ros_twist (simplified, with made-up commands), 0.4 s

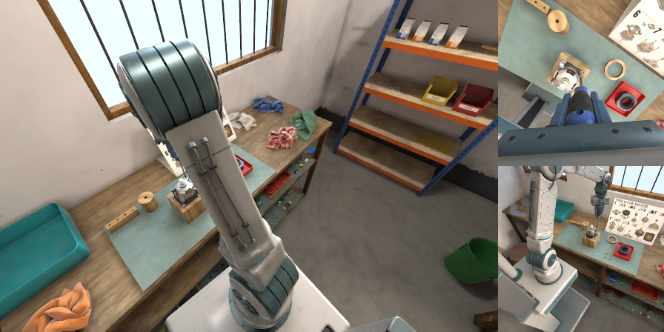R 550 -35 300, 0 1 -100, 71 -71 0, 31. Base. Camera -14 100 780, 53 -43 -73, -63 -77 0

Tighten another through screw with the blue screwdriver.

twist: {linear: {x: -0.001, y: -0.003, z: 0.002}, angular: {x: 0.00, y: -0.01, z: 1.93}}
gripper: {position: 0.021}
cmd_vel: {linear: {x: 0.000, y: 0.000}, angular: {z: 0.000}}
